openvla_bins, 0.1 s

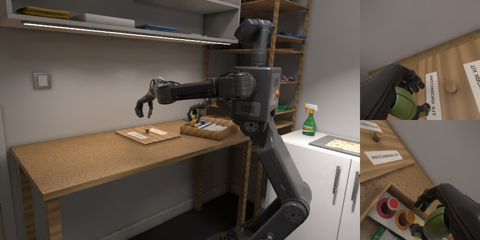R 91 1 1699, -11 90 42, -85 -30 43, 32, tips 15 23 124, 24 71 125, 6 70 125, -10 40 63, -22 40 56. L -204 -28 1542, -3 97 22, 91 12 -40, 31, tips 15 -24 124, 21 -70 125, 4 -70 126, -13 -70 122, -27 -72 109. Base. Camera 453, 3 -98 -22

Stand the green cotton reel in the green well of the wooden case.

128 128 128 128 128 128 86 128 128 128 128 128 128 128 128 128 128 128 129 128 128 128 128 128 128 128 128 128 83 128 128 128 128 128 128 128 128 128 128 128 128 128 128 128 128 128 128
